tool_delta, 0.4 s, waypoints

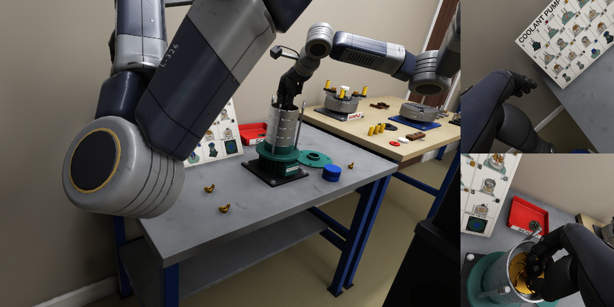R 196 254 905, -1 100 1, -17 -1 99, 16, tips 12 31 124, 25 61 125, 5 63 125, -10 43 56, -22 42 51. L -163 155 589, 0 100 0, 41 0 -91, 96, tips 15 12 123, 21 -106 124, 4 -106 125, -13 -107 122, -28 -104 102. Base. Camera 491, 4 43 90, 100 -8 0

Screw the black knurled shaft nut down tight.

R499501500500500500507t499496500i500503500m502506501r500500500l500500500 L500500500500500500500 B500500500
